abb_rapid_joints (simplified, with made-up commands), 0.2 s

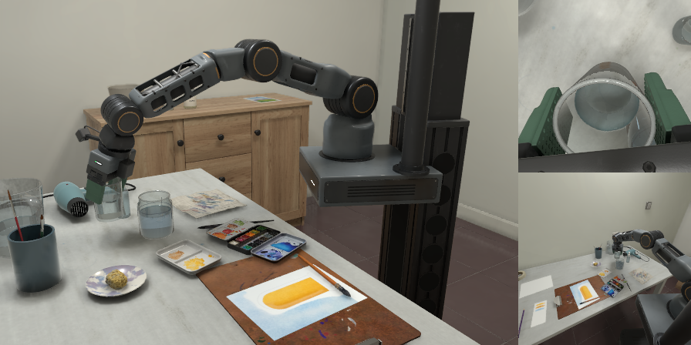R joints -25 63 50 -18 55 -121, 681 234 115, 31 -14 -94, -42 -91 0, 67. Torso joints 469. Camera 417 1233 469, -8 -95 -31, -100 9 0
MoveAbsJ [-24.8,63.4,49.7,-18.5,55.0,-121.1], v10, fine, tool0;
g_MoveTo 66.5;
Set_torso [468.9];

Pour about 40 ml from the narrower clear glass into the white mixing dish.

MoveAbsJ [-24.9,63.1,50.0,-18.5,55.1,-121.1], v10, fine, tool0;
g_MoveTo 61.8;
